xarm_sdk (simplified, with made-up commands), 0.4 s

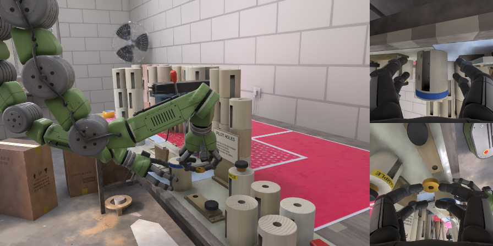R 484 -350 126, 26 32 -91, -78 62 -1, 26, tips 18 -22 131, 18 20 131, -18 15 129, -18 -15 129. L 489 -197 44, 72 -48 -49, 56 83 1, 98, tips 19 57 146, 18 -57 147, -18 -57 147, -18 57 147. Base. Camera -152 -965 466, 67 71 -22, 72 -69 -2
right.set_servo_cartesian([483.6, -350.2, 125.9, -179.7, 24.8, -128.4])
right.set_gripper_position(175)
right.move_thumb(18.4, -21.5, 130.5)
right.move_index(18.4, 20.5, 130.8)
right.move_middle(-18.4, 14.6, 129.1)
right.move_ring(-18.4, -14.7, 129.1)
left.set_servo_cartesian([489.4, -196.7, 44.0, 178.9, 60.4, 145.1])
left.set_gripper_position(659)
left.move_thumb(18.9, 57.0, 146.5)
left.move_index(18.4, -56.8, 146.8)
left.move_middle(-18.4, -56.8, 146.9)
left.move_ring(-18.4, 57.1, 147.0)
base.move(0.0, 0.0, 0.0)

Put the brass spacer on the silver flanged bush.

right.set_servo_cartesian([513.9, -265.6, 143.5, -180.1, 24.9, -128.4])
right.set_gripper_position(73)
right.move_thumb(18.4, -17.7, 129.6)
right.move_index(18.4, 14.5, 128.8)
right.move_middle(-18.4, 13.9, 128.6)
right.move_ring(-18.4, -14.0, 128.6)
left.set_servo_cartesian([489.5, -196.2, 43.8, 179.0, 60.4, 145.2])
left.set_gripper_position(665)
left.move_thumb(18.9, 57.0, 146.4)
left.move_index(18.4, -56.9, 146.7)
left.move_middle(-18.4, -56.9, 146.8)
left.move_ring(-18.4, 58.1, 146.9)
base.move(0.0, -0.1, 0.0)
